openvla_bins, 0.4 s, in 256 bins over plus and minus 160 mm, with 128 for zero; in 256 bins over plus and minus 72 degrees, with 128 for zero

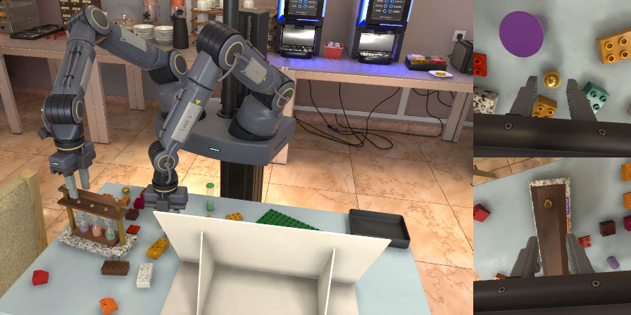R -412 83 1013, -3 88 48, 35 -44 83, 35. L -195 192 1101, -3 88 48, 100 6 -5, 37. Base. Camera 742, 3 -88 -48

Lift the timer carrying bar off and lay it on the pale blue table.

128 129 129 128 128 128 0 128 128 128 128 128 128 86 128 128 128
